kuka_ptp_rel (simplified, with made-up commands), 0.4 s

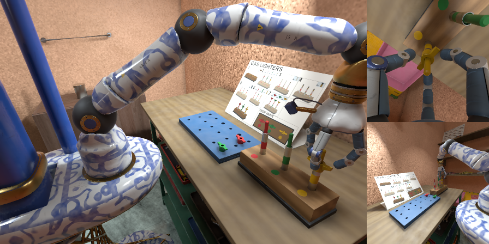R joints 15 51 -42 60 31 82 -62, 527 -332 153, -5 2 -100, 98 19 -5, 47, tips 0 -32 147, 27 16 146, -27 16 147. Torso joints 527. Base. Camera 102 -544 456, 33 83 -45, 92 -40 -6

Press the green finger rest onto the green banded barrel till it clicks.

PTP_REL {A1 -3.90, A2 -5.89, A3 -3.85, A4 2.84, A5 -1.16, A6 3.96, A7 0.17}
GRIP(45.9)
SET_index({index_x 0.3, index_y -1.1, index_z 0.2})
SET_middle({middle_x 0.8, middle_y -1.0, middle_z -0.1})
